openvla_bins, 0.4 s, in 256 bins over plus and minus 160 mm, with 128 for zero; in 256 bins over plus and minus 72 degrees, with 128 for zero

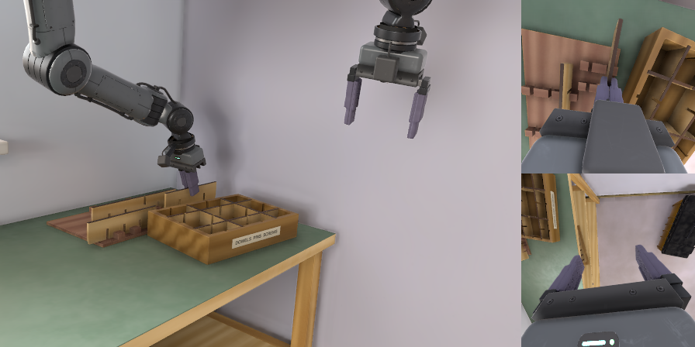R 197 -84 831, -7 90 43, 89 25 -37, 94. L -183 43 1350, 12 87 48, 82 19 -54, 5. Base. Camera 420, 8 -97 -22

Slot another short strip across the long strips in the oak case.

128 128 128 128 128 128 255 133 96 111 129 119 126 0 128 128 128
